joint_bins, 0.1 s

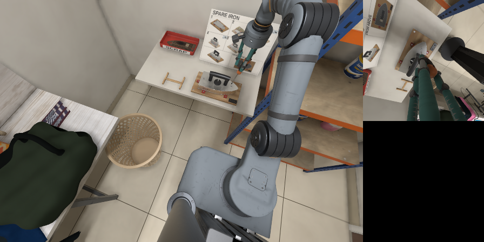R joints 7 -24 40 72 -23 80 11, 636 110 240, -1 0 -100, -29 -96 1, 38. Torso joints 869. Base. Camera -5 190 829, 37 14 -92, 36 -93 0

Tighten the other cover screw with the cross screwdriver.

129 125 129 125 127 130 83 48 128 128 128 128
